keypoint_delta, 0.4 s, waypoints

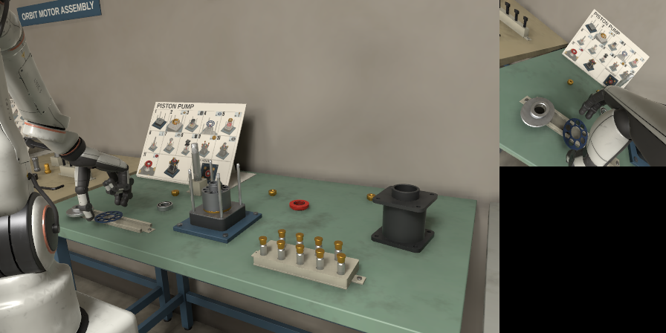R -421 388 1014, 1 100 1, 50 -1 86, 85, tips 21 13 176, 33 119 178, 9 120 178, -14 57 94, -30 55 85. Base. Camera 432, -2 28 96, 100 5 0

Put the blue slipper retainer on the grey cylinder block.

R501525501498501495502501502t500500500i500500500m500499500r500501500l500500500 B500500500
